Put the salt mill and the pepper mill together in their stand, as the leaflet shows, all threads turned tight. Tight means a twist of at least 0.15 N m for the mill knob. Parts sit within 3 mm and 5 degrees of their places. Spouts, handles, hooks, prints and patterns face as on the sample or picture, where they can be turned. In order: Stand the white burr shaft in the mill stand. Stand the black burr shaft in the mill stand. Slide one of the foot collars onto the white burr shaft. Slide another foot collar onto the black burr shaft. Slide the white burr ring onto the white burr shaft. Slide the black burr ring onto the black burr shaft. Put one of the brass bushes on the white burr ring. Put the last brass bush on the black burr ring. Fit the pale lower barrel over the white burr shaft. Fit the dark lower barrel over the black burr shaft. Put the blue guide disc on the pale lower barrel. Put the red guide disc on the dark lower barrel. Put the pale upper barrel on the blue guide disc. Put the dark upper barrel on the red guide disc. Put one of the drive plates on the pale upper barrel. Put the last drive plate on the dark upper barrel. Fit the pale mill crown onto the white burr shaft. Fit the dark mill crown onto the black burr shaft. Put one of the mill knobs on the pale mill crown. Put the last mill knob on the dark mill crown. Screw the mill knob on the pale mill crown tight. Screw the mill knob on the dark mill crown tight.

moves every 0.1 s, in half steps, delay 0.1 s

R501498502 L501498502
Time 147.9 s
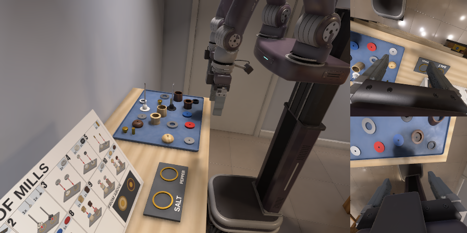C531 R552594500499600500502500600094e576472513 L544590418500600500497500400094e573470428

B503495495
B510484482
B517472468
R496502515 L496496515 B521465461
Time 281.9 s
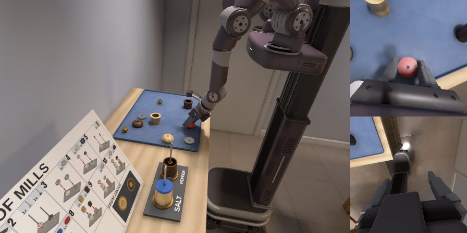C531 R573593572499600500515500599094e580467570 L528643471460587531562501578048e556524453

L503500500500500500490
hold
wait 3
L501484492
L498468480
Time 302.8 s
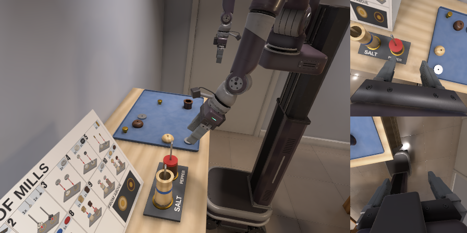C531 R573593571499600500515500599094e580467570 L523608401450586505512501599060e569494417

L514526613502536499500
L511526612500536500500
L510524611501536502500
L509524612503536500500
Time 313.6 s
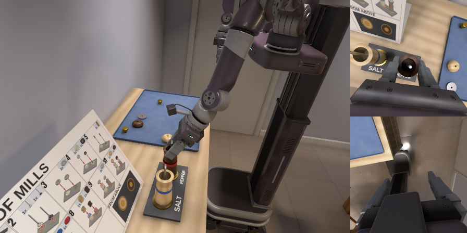C531 R572593571499600500515500599094e580467570 L506618387450586504507500600047e559507410

L504504502
hold
hold
L501500502500500500513
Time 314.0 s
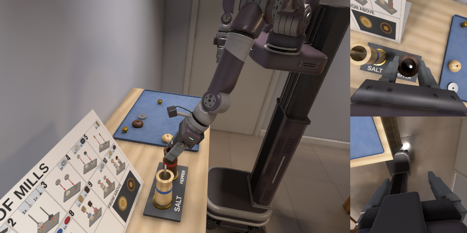C531 R573593571499600500515500599094e580467570 L506618387449586503507500600047e559508410

hold
hold
hold
L504494502
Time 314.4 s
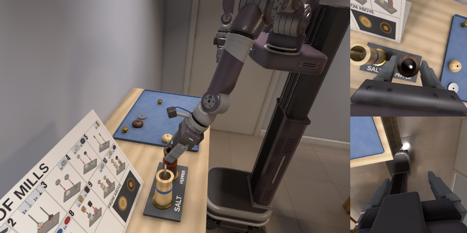C531 R573593571499600500515500599094e580467570 L506619387450586503507500600060e559508410

L512482503
L524468503
L543450509
L558438520
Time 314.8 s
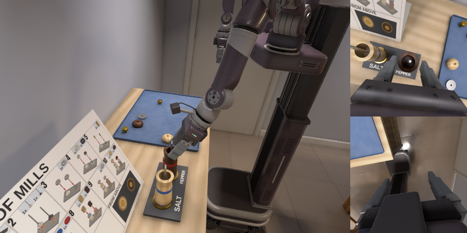C531 R573593571499600500515500599094e580467570 L511613388449586503507501600060e562501410

L561452545502504499500
L555480566502508499500
L538516584502512499500
L522544593502516499500
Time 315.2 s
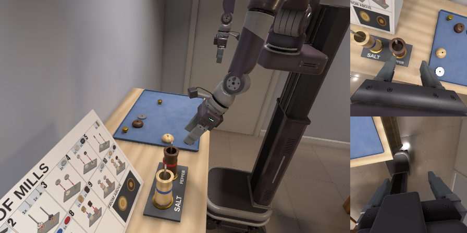C531 R573593571499600500515500599094e580467570 L521607398449586505510501599060e567493414

L511558595500516500500
L507560593500516500500
L507560593500516500500
L509558595500516500500
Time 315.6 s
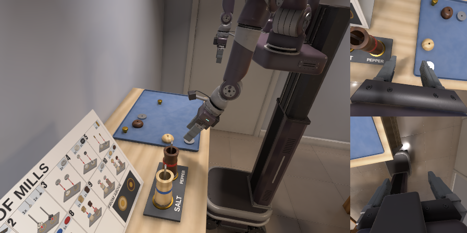C531 R573593571499600500515500599094e580467570 L523620418451586511522500597060e565501421

L510546589501512502500
L515536583501508502500
L513520560500504500500
L511506536
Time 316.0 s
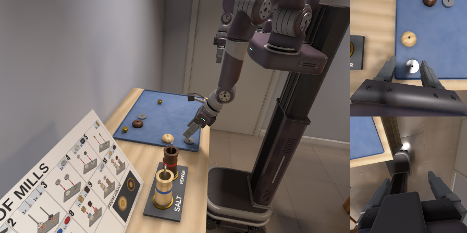C531 R573593571499600500515500599094e580467570 L525630437452586515530501595060e561511433

L507500517
hold
hold
hold
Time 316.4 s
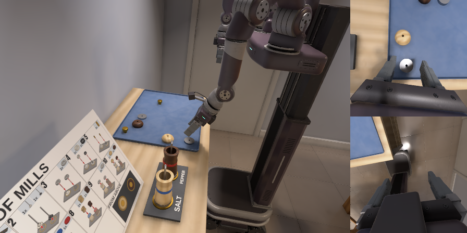C531 R573593571499600500515500599094e580467570 L526630439452587515530500595060e561512435

hold
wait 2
L502498499
hold
hold
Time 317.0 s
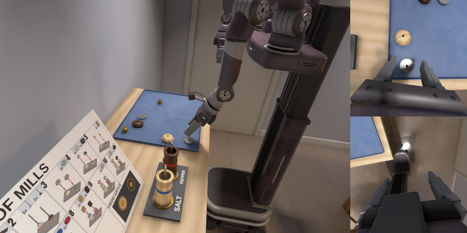C531 R573593571499600500515500599094e580467570 L526630439452586515530500595060e561512434

hold
L501508502
L501520502501500502500
L503536500
L503548500
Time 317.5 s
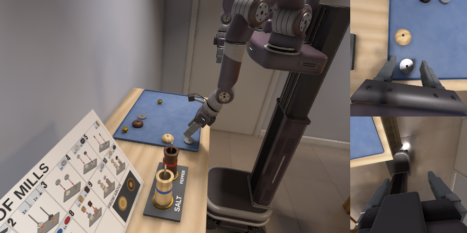C531 R573593571499600500515500599094e580467570 L526633439452586515530500595060e561514434

L503544500
L503532500
L503518500
L503508500
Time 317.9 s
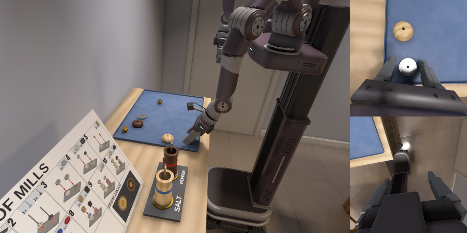C531 R573593571499600500515500599094e580467570 L526642439452586516530500595060e560523433

hold
hold
L501498502500500500460
L501500502500500500460
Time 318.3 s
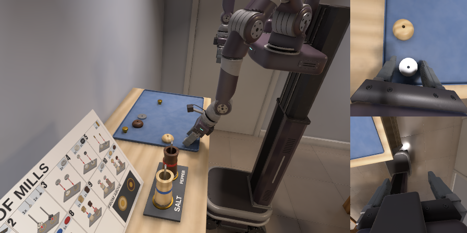C531 R573593571499600500515500599094e580467570 L526643439451586515530500595060e560525433

L503500500500500500460
L503498500500500500490
L503498500500500500490
L503498500500500500490
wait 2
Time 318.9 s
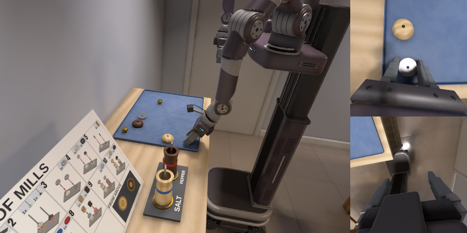C531 R573593571499600500515500599094e580467570 L526643439452586516530500595044e560525433

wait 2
L501484494
L500466483
L499444461500498500500
L499428440498494501500
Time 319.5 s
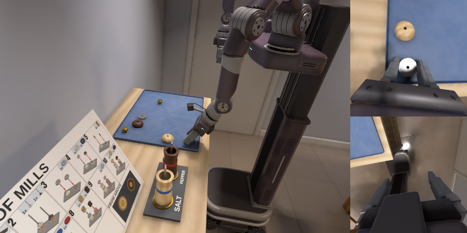C531 R573593571499600500515500599094e580467570 L526639436452586515530500595044e562518430

L497426424500486503500
L494430413502480503500
L493434407502478503500
L490436404501476504500
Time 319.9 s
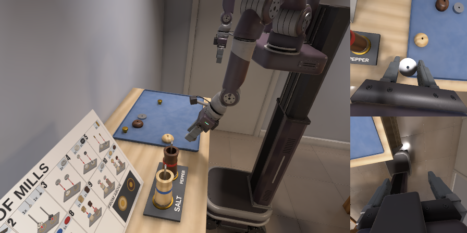C531 R573593571499600500515500599094e580467570 L524623419448585510519500598044e566505422

L486440402500476503500
L485444403500476503500
L482448400498476504500
L477452396499476506500
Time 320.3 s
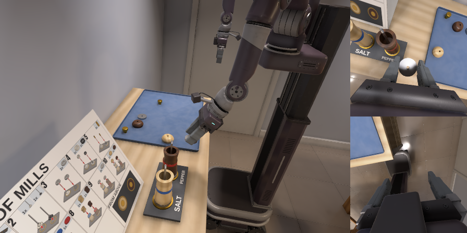C531 R573593571499600500515500599094e580467570 L522612400446584502503499600044e569498416

L473458397499476506500
L468462400498476504500
L464470405498482504500
L465480420498490501500
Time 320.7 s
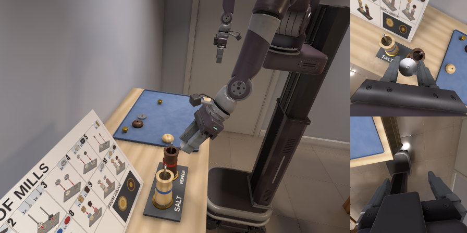C531 R573593571499600500515500599094e579467570 L514602375443582492484499599044e569496408

L471488442498494501500
L480492468
L491494487
L499496498
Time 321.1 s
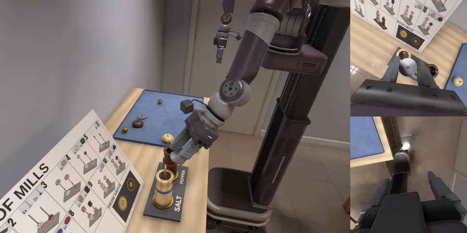C531 R573593571499600500515500599094e579467570 L509601364443582489480499598044e567498404

hold
hold
L501498502
hold
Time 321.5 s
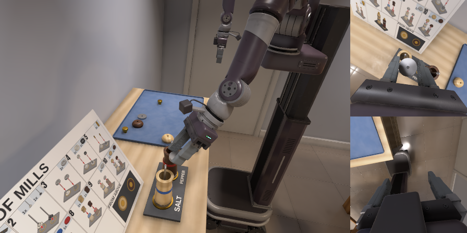C531 R573593571499600500515500599094e580467570 L509601364443582489481499598044e567499404

L493498497
L479496488
L470498482498500501500
L470502482
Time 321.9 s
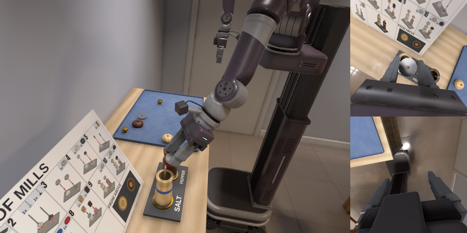C531 R573593571499600500515500599094e580467570 L504601362443582489481499598044e565501404

L479506488
L491510494
L499512498
L506514501
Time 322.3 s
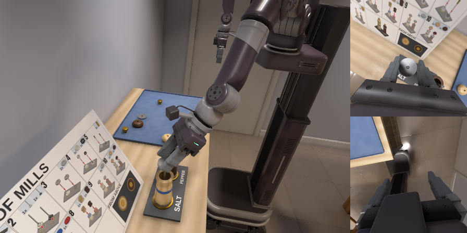C531 R573593571499600500515500599094e580467570 L501604360443581489481500598044e563505403

L507514503
L504512502
L504506502
hold
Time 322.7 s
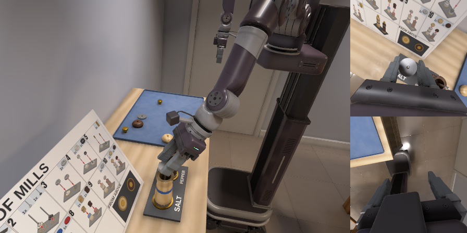C531 R573593571499600500515500599094e580467570 L501606360443581489481500598044e563508403

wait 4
L502496503
hold
hold
hold
L501506502501500492500
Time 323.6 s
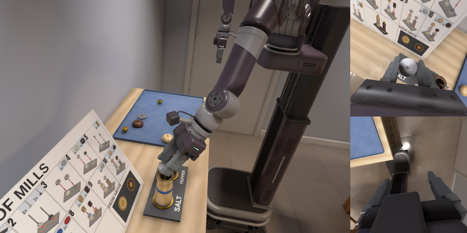C531 R573593571499600500515500599094e580467570 L502606360443581489481500598044e563508403

L498516501503500483500
L500524503502500486500
L501524502
L503520500
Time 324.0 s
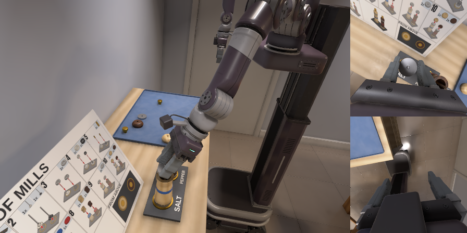C531 R573593571499600500515500599094e580467570 L501611360450586491481500598044e561511402

L503512500500500500500
L504504502
hold
hold
